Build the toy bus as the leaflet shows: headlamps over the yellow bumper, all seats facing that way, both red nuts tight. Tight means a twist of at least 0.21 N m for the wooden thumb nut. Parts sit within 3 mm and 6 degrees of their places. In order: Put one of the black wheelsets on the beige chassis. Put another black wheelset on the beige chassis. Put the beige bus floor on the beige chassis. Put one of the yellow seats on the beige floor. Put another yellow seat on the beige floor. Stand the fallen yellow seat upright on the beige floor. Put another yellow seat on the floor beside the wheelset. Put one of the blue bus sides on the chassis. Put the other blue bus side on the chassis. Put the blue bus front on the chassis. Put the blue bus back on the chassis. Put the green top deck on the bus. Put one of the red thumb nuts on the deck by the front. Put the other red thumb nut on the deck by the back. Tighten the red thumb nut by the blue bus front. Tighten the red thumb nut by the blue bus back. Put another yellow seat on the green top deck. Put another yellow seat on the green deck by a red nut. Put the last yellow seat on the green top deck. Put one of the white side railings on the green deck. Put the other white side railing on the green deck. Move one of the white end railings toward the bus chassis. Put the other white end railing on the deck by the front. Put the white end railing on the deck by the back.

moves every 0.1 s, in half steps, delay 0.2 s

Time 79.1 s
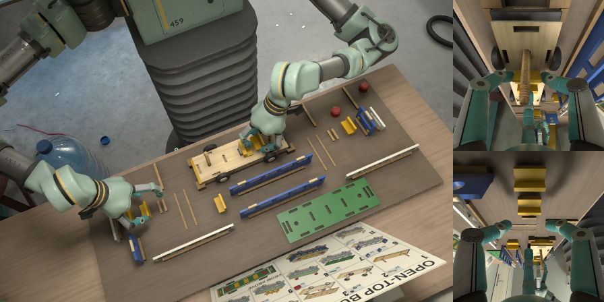C563 R428704318540590516508479597064t500460647i535520646m465520646e347634345 L499707360467593487576519438039t500529646i528482647m483490644e574669407

L491506498m499499500
L491502498t500493498i493510497m501500500
Lt500491497i491511496m502501499
Lt500490497
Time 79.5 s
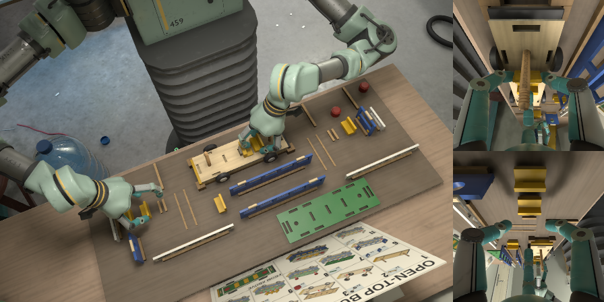C563 R428704318540590516508479597064t500460647i535520646m465520646e347634345 L498709360466593487576519438040t500530646i528482647m482490644e574670407

Lt500491497
hold
hold
Lt500496499i496506499
Lt500500501i499500500
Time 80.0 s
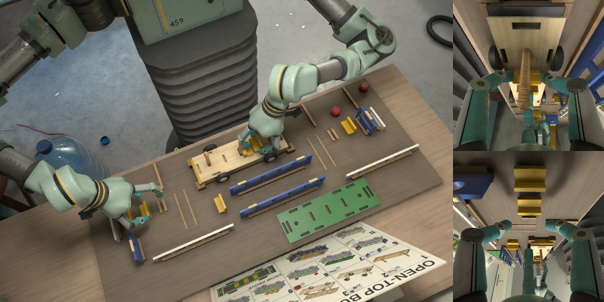C563 R428704318540590516508479597064t500460647i535520646m465520646e347634345 L498709359466593487576519438038t500529646i528482647m484491643e573670407

Lt500502500i501499500m498499500
Lt500503500i502499500m497498501
Lt500504499i504499499m496498500
Lt500507500i507497500m488493502
